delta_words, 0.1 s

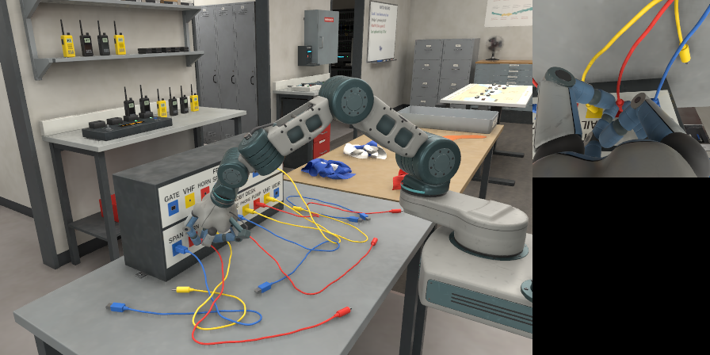R -173 493 972, -38 86 33, -93 -35 -14, 21, tips 0 -25 127, -23 0 98, 0 15 154, -19 0 156. Base. Camera 571, -1 31 95, 100 2 0

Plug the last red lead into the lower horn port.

R left 3 away 4 tipaway 0 close 15i500500500m500481488r520500489 B500500500
